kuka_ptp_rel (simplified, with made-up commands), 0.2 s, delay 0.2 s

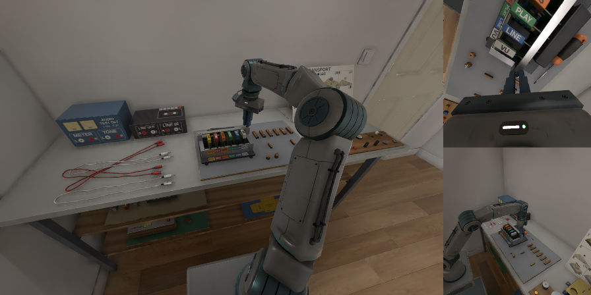R joints 43 32 52 75 -25 85 -122, 593 -96 124, 0 0 -100, 76 65 0, 8. Torso joints 333. Base. Camera 6 134 504, 75 -14 -65, -19 -98 0

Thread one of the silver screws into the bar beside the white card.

PTP_REL {A1 0.08, A2 -0.33, A3 0.09, A4 -0.38, A5 0.22, A6 0.51, A7 -0.18}
GRIP(0.0)
